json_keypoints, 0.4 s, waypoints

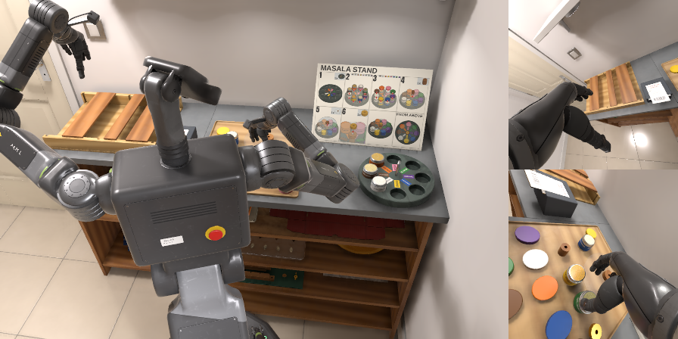R 460 -276 89, -1 0 -100, 96 29 -1, 59, tips 15 10 124, 23 83 125, 6 84 125, -10 40 66, -21 39 60. L 494 243 465, 0 0 -100, -100 2 0, 96, tips 15 12 123, 21 -106 124, 4 -106 125, -13 -107 122, -28 -104 102. Base. Camera -759 -55 1053, 74 -12 -66, -20 -98 -5
{"right": {"points": [460.4, -276.2, 209.4, 422.0, -287.7, 89.6, 497.6, -264.9, 89.2], "thumb": [14.6, 9.5, 124.5], "index": [23.5, 83.3, 125.4], "middle": [6.4, 83.5, 125.3], "ring": [-9.8, 40.4, 66.3], "little": [-21.0, 39.0, 59.5]}, "left": {"points": [493.8, 242.9, 585.2, 436.3, 243.9, 464.9, 552.3, 241.6, 465.4], "thumb": [15.1, 12.0, 123.1], "index": [21.1, -105.7, 124.2], "middle": [4.0, -106.2, 125.3], "ring": [-12.5, -106.9, 121.5], "little": [-28.1, -104.4, 102.2]}, "base": [0.0, 0.0, 0.000]}

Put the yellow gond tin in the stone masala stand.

{"right": {"points": [472.7, -240.6, 200.6, 435.2, -253.5, 80.7, 510.3, -228.0, 80.6], "thumb": [14.8, 9.2, 124.4], "index": [23.3, 83.3, 125.4], "middle": [6.4, 83.3, 125.3], "ring": [-9.9, 40.5, 66.3], "little": [-21.1, 39.0, 59.0]}, "left": {"points": [493.8, 243.3, 585.0, 436.3, 244.4, 464.7, 552.3, 242.0, 465.2]}, "base": [-0.1, 0.0, 0.000]}
